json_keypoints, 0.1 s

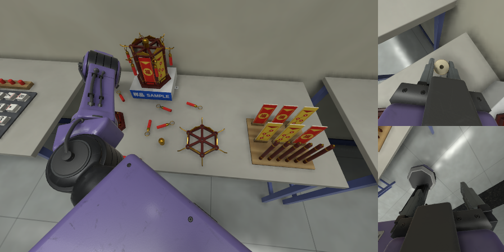R 330 -419 354, 0 0 -100, 0 -100 0, 94. L 379 876 85, 12 63 -76, 98 -17 0, 34. Base. Head 37 57. Camera 106 43 709, 43 33 -84, 61 -80 0
{"right": {"points": [329.9, -419.3, 473.7, 330.2, -362.1, 353.8, 330.3, -476.1, 353.6]}, "left": {"points": [365.2, 800.0, 177.0, 405.6, 871.5, 85.4, 352.4, 880.9, 85.2]}, "base": [0.0, 0.0, 0.000], "head": [0.651, 1.001]}

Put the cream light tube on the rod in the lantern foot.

{"right": {"points": [329.9, -419.6, 473.5, 330.1, -362.5, 353.5, 330.3, -476.5, 353.4]}, "left": {"points": [364.6, 800.1, 177.7, 401.4, 872.2, 86.2, 356.2, 880.4, 86.0]}}
